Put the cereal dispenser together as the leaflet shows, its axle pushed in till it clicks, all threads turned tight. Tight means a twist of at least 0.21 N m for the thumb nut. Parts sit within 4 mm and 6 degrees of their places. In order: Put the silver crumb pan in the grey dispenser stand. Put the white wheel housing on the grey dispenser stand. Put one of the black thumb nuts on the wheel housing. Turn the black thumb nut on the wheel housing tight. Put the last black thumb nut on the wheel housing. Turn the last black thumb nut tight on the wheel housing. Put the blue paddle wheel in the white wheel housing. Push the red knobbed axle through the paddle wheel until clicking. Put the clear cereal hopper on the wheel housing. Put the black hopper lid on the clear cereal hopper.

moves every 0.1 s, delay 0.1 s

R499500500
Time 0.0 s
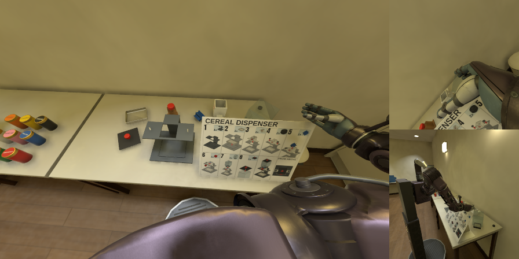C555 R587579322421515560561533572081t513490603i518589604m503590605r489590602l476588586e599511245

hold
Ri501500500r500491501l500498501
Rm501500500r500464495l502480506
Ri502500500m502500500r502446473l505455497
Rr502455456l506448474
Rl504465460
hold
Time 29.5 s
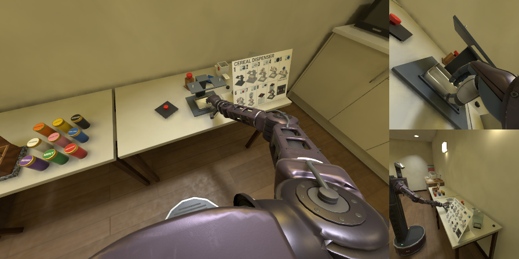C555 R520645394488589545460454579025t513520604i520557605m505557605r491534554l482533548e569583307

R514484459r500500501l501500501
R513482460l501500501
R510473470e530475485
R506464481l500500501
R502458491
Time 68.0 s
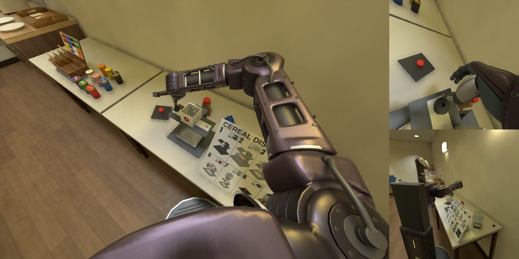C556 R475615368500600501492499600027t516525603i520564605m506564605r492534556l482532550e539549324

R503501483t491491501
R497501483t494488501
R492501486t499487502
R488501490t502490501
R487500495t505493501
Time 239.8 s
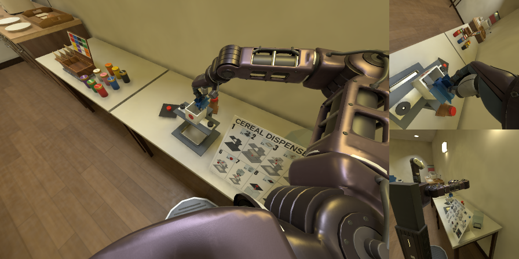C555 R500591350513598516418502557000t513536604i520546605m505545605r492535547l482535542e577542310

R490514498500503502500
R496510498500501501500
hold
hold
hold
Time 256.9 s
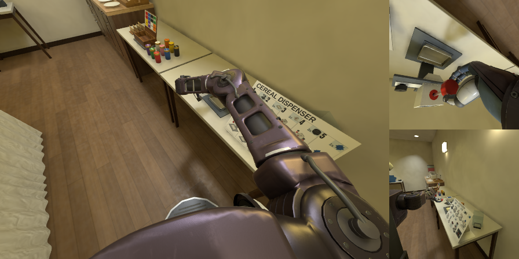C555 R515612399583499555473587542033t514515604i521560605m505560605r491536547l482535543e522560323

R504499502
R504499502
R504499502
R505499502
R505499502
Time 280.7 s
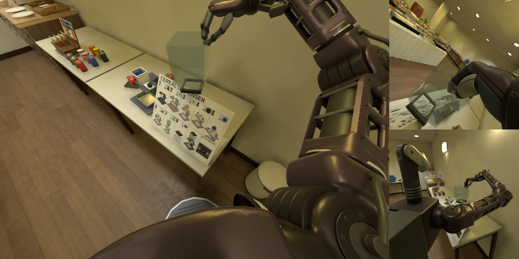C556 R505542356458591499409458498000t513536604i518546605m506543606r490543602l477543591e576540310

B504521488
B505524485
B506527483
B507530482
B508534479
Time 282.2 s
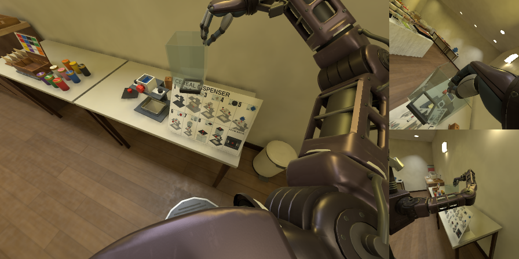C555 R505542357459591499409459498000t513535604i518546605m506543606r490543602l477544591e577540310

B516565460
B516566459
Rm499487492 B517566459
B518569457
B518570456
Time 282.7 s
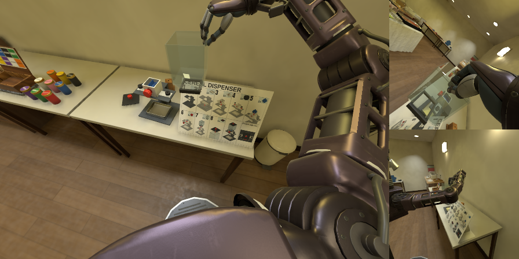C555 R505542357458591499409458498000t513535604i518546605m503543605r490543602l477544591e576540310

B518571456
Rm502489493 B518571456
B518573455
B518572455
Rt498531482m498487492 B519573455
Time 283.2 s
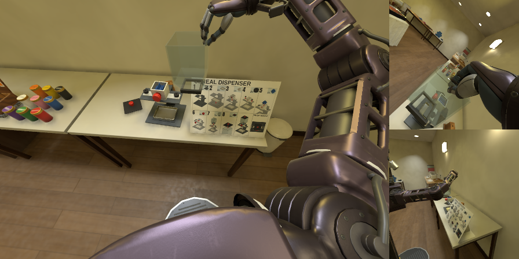C555 R505542357459591499409458498000t513535604i518546605m507544606r490543602l477544591e576540310

B519573455
Rm498486491r501496498l501499500 B518573455
B518573455
B519572455
Rt499531482m501488493 B519572455
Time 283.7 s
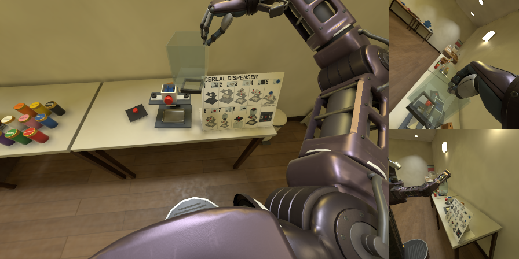C555 R505542357458591499409458498000t512535604i518546605m503543605r490543602l477544591e576540310

B518570457
B517570457
B517569457
Rm500487492r500497499 B517568458
B516564461
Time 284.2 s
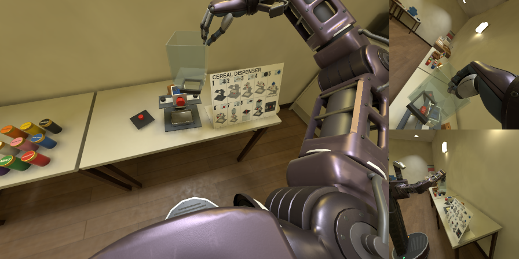C555 R505542357459591499409459498000t512535604i518546605m504544606r490543602l477544591e577540310

B516563461
B515561462
Rm502488493r501496498 B515558464
B514557465
B513554466
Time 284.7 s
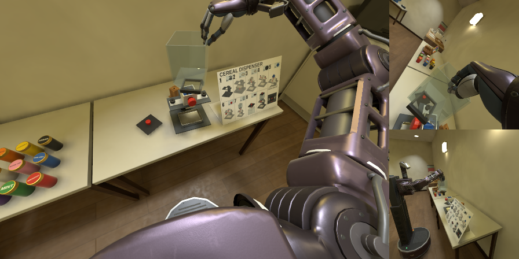C555 R505542357459591499409459498000t512535604i517546605m503544606r490543602l477544591e577540310

B512552468
B512549470
B511545472
B510542474
B509540475
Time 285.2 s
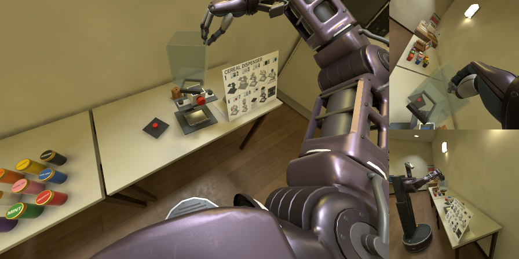C555 R505542357459591499409459498000t512535604i517546605m504544606r490543602l477544591e577540310

B508536478
B508532480
B507529482
Rt500531483m500487492l501499499 B506526484
B505522487
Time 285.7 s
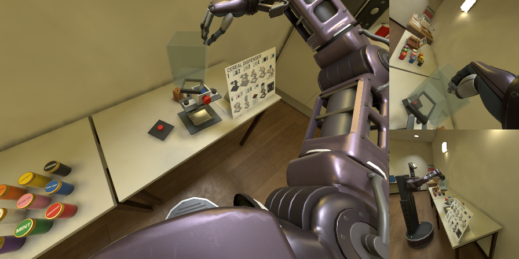C556 R505542357459591499409459498000t512535604i517546605m504544606r490543602l477543591e577540310

B504519489
B503515491
B502511493
B502507495
Rt500531482m499486491
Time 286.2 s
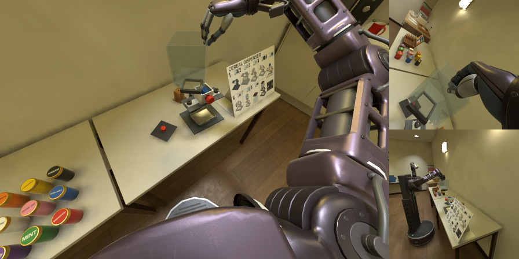C555 R505542357459591499409459498000t513535604i518546605m505544606r490543602l478543590e577540310

hold
hold
hold
hold
hold
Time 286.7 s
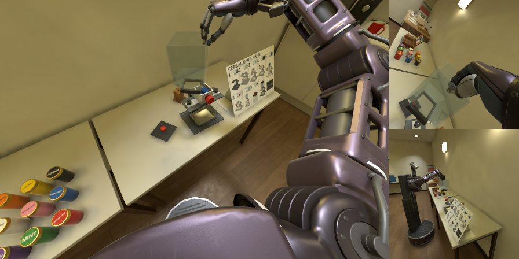C555 R505542356459591499409459498000t513535604i518546605m504543606r490543602l478543590e577540310

hold
hold
R501501499501504501500
R502503500502509501500
R504506502503513501500
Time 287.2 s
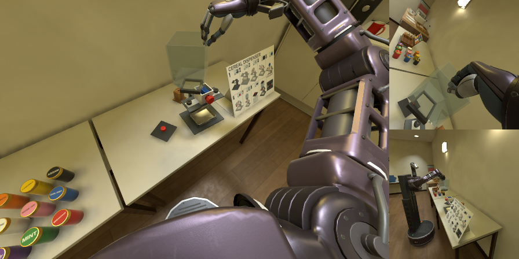C556 R506543357458591503409458503000t513535604i518546605m504543606r490543602l478543590e579541308

R506508503503516501500
R506509503503519501500
R506509503504519501500
R506508503504519502500
R506509504504519502500
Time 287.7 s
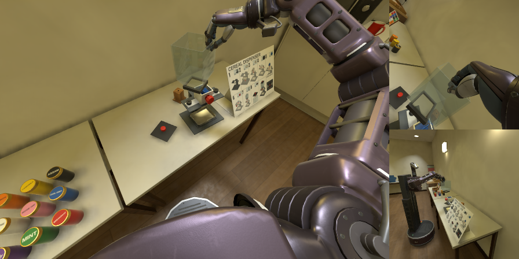C555 R509548360461590521415456529000t513535604i518546605m504544606r490543602l478543590e588543301

R505509503504519501500
R505509503504519501500t501531482
R505510503504519502500
R505512503503518502500i498477487l500501500e508499490
R503513503503515501500
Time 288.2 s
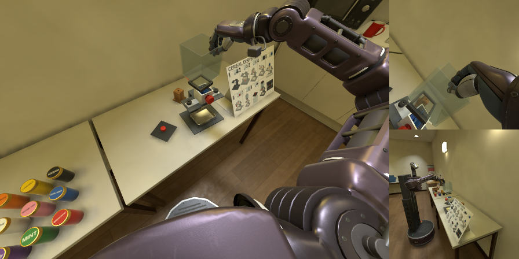C555 R512555363469587538429452552000t513535604i518546605m504544606r490543602l478543590e593543295

R502513502503511501500
R501515501502507501500l499501501
R501515499
R500509499
hold
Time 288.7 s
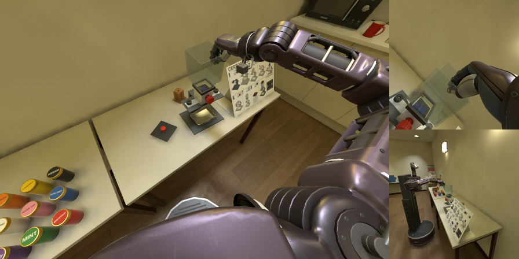C555 R513562364472586543436450559000t513535604i518546605m504544606r490543602l477545591e594546294

R499499499
hold
hold
R499500498501501500500
R498502499502502500500
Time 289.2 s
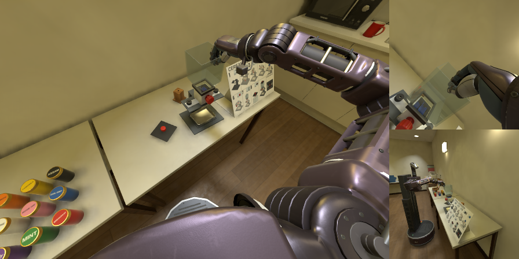C555 R513562364473586543436450559000t513535604i518546605m504544606r490543602l477545591e594546294

R498504499503502500500
R498505498
R499505498
R500504500
R500503502501500500500
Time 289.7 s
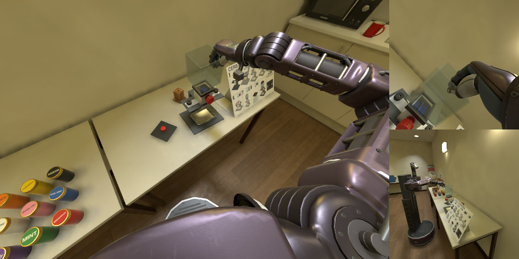C555 R513565365474585545437449559000t513535604i518546605m504544606r490543602l477545591e594547294

R500501503
R500499504
R500498504500500501500
R500498505499500501500
R501499505498500501500
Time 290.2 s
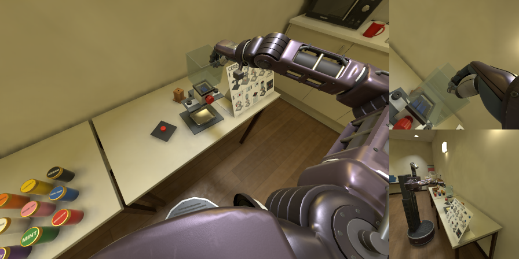C555 R514566367473585545437449559000t513535604i518546605m504544606r490543602l477545591e594547295

R501499505497500501500
R501499505497500501500
R500499505497500501500
R500501504497500501500
R500503502497500501500
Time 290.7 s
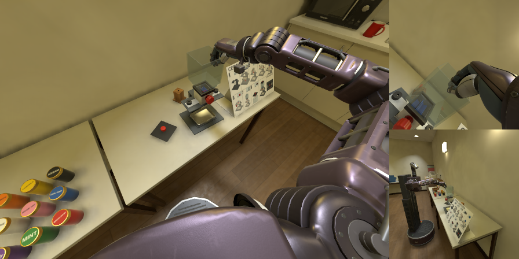C555 R514566370472588539438452562000t513535604i518546605m504544606r490543602l477545591e592546297

R500503500
R499502499t502531483m500486491r500495498l501499500
R499501498500500500500
hold
hold
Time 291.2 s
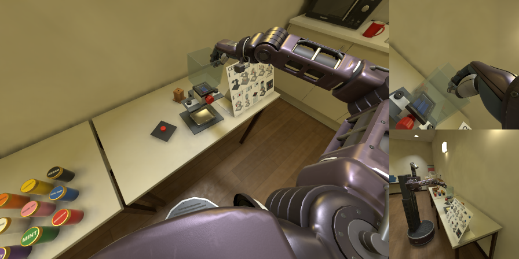C555 R514567370471588537438453563000t513535604i518546605m504543606r489543602l477544592e592547297

R499499499t502531482r501494497l500499500
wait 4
R499499499
hold
hold
hold
R499500500500501500500t500521490i499485493m500491495r501496498
R499501500t500505498i500496499m500498499r500499500
R499501500500500500500t500498500i501502500m500502500r500502500l500502500
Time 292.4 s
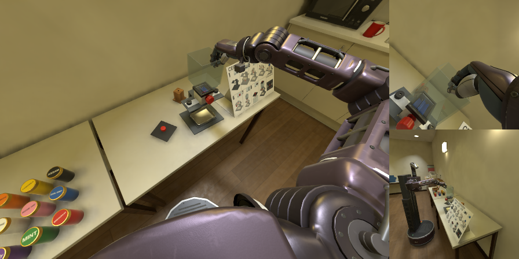C555 R514567370472589537438454564000t513535604i516546605m502543606r489543602l477544592e592546297

R500501500501499500500t501497500i502503500m501503500r500504500l500503500
Rt500493500i501506499m501507499r500507500l500508500
R499500500500500500500t500487500i500512499m500513499r500513500l500512500
R498494499t499488500i500510500m501511500r501510500l500509500
R498488499t499493500i500504500m500506500r501507500l500507500
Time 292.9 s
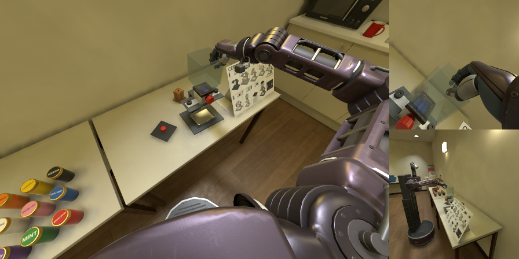C555 R514567371471588537438454563017t513526604i518556605m503554605r489553603l477553592e592546297

R499483499t500498500l500504500
R499480499t500501500i500498500
R499480499
R499482499
R499488499
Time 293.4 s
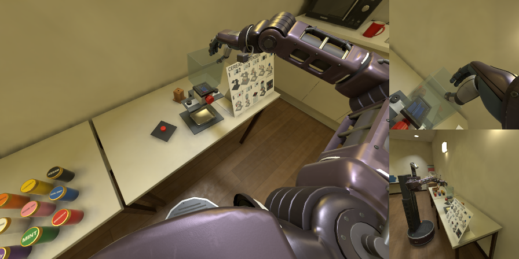C555 R514559371471588537438454563023t513522604i518557605m503557605r490557603l477558592e591544298

R498495499
hold
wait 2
Rt500499500i500501501
Rt500492501i500509502m500505501r500496498l500499500
Rt500481502i501518502m501516502r501484487l503489496
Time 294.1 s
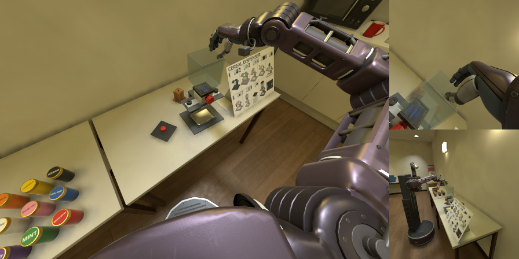C555 R514557371471588537438454563025t513521605i518559606m503558605r490556602l477558592e591543298

Rt500472500i502527499m501526501r502476469l506477483
Rt500474498i502524497m502527499r502482460l506476468
Rm501519498r501492467l504486464
Rr500500482
Rr500500496l500500490
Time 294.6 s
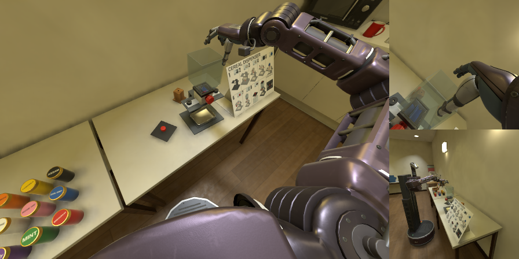C555 R514557371471588537438454563081t513490603i520589604m505589605r492533558l482532554e591543298

Rr500500498
Rl500500498
R499499498t500505501i500496501m500496500
R493499492500499499500t500517501i500484501m500488500
R485498484501497497500t500516501m500488500
R475497473502494495500t500513500i500488500m500488500
R467497465503492493500t500505500m500490500
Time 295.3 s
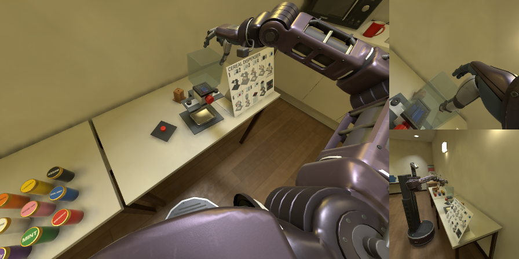C555 R510556367473589537435455561060t513504605i520574605m505579605r492533556l482533550e590543299

R460502461503490492500t500504500i500496500m500495500e490491509
R456509461504488491500t500502500m500495500
R458523470504488490500t500507500m501500500r500501499l500500499
R461536482503488490500t500501500m501498500r500501500
R465547492503488491500
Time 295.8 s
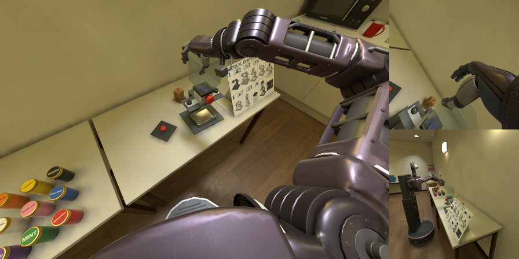C555 R491562350480590538418463544047t513511605i520570605m505571605r492534555l482533550e582541307

R469551499503489491500m500499500
R471553502503490491500t500498500l500500501e475518519
R472552502503490492500e474516517
R472553501503489492500
R472553501504489492500
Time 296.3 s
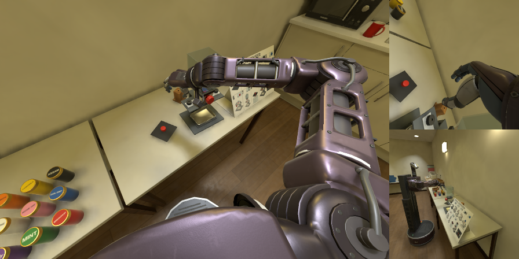C555 R476589349486591540407475526048t513509604i520570605m506570605r492534556l482533550e568550316

R472551502504490492500
R471553502504490492500
R472552502503490491500
R472552501503490491500
R473550501504490492500e461518505
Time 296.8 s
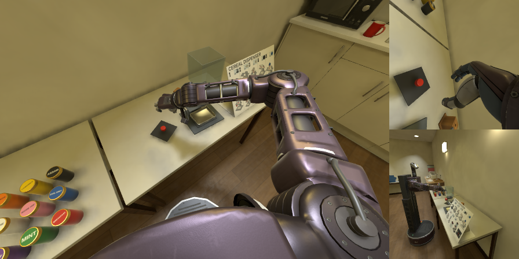C555 R462616351493590543401489506048t513509604i520570605m506570605r492534556l482533550e549561322

R474548501504491493500
R479539501503492494500
R484529500502494495500
R492515500
hold
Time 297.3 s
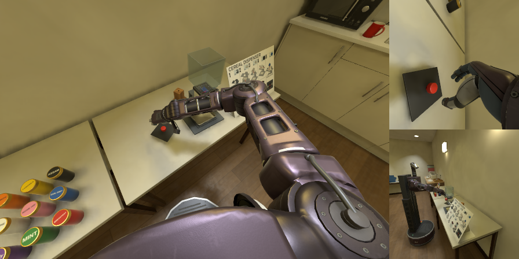C555 R451637352496588547400500492048t513509604i520570605m506570605r492534556l482533550e534568322

hold
R499499499
hold
R499504499
R500514501
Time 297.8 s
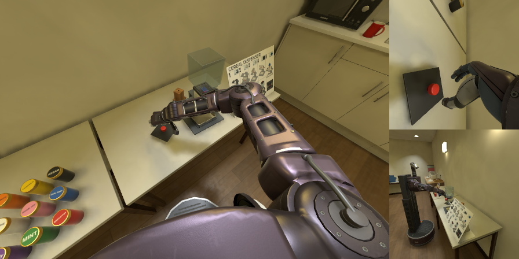C555 R451638352496588547400500492048t513509604i520570605m506570605r492534556l482533550e534569322

R499523502
R499527503500499500500
R499526503
R499522503
R499516501
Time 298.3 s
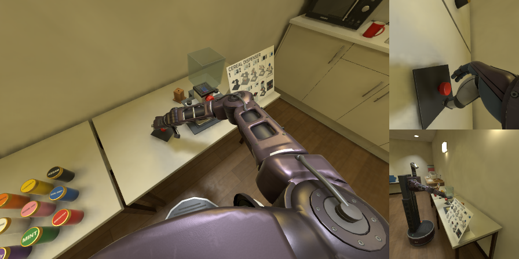C555 R451650354496588547400500491048t513509604i520570605m506570605r492534556l482533550e530576320

R499508500
hold
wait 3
R500499500
hold
R500499500
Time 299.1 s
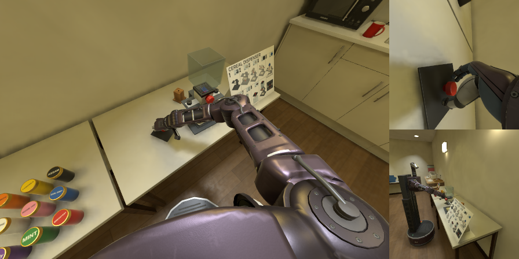C555 R451653354496588547400500492048t513509604i520570605m506570605r492534556l482533550e529578319

hold
R500499499
hold
Rt500504500i500496500m500496500
Rt500505500i500495500m500495500
R499500499500501500500t500505500i500495500m500495500
R499500499500500500500t500504500i500495500m500495500
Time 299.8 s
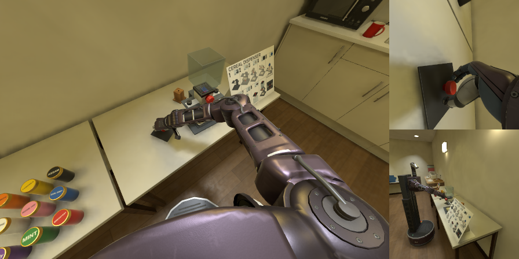C555 R451652355496588547400500492040t513513605i520565605m505566605r492534556l482533550e529578319

R500499499500499499500t500504500i500495500m500495500
Rt500504500i500495500m500495500
R499499499501501500500t500504500i500495500m500495500
Rt500504500i500495500m500495500
R500500499500499500500t500504500i500495500m500495500
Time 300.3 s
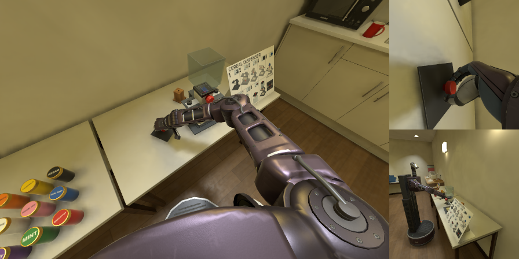C555 R451652355496588547400500492028t513518605i520558605m505558605r492534556l482533550e529578319

R500499499500499500500t500504500i500497500m500495500
R499499499500501500500t500499500i500501500m500495500
R499500499500501500500t500502500i500498500m500499500
Rt501512497i499494498m500496498r500500499l501500499
R500495499500499500500t502523494i499489497m499492496r500500497l501500498
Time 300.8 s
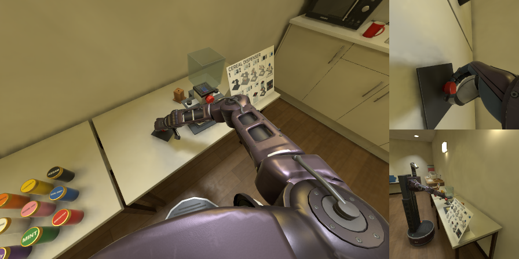C555 R451652355496588547400500492025t513518605i520557606m506555606r492534556l482533550e529578319

R500489499t502524493i499489497m499491496
R499482499t502523493i499488497m499490496l501500498
R499478498r500500498l501500498
R499476499t502525491i498486495m500488495r500500498
R500477499t503528490i497484495m500487495r500500498l500500498
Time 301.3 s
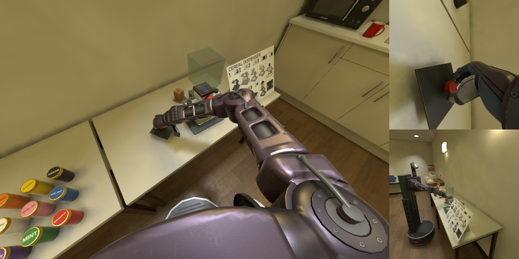C555 R451644355496588547400500491022t513521604i521556606m505554605r492534552l483533547e531572321

R500484499t503529488i497483494m500486494r500500498l500500498
Rm500487494r500500498
R499499498r500500498l500500498
Rr500500498
hold
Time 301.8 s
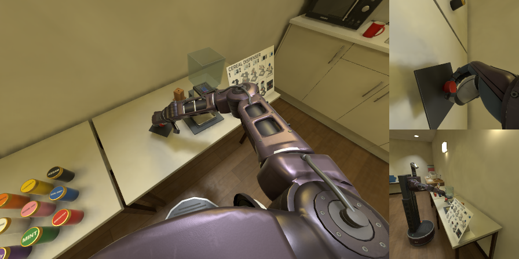C555 R451640355496588547400500491021t513521604i521556605m506554605r492534549l482533544e532569322

hold
R501487500500502500500r500501499l500501499
R503474501500503500500e507482504
R505458502500505500500e511473505
R506448502500506500500e514467504
R507440503499507501500t504529489r499501499l500501500e515462503
